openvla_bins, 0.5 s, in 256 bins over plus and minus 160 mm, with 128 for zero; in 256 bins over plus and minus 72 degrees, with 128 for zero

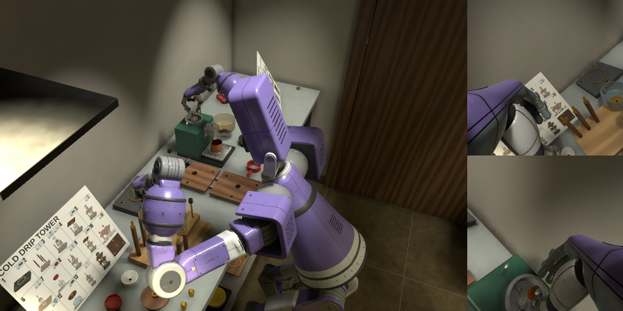R -193 -219 1952, -1 77 63, -99 -10 11, 26, tips 15 26 124, 24 67 125, 7 67 125, -10 40 65. L -256 143 1285, -1 77 64, 85 35 -40, 43, tips 15 -18 124, 24 -75 126, 6 -76 125, -10 -40 66. Base. Camera 1313, 1 -77 -64

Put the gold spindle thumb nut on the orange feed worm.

128 115 117 128 128 128 69 128 128 128 128 128 128 128 128 128 128 128 129 128 128 128 128 128 128 112 128 128 128 128 128 128 128 128 128 128 128 128 128 128 128
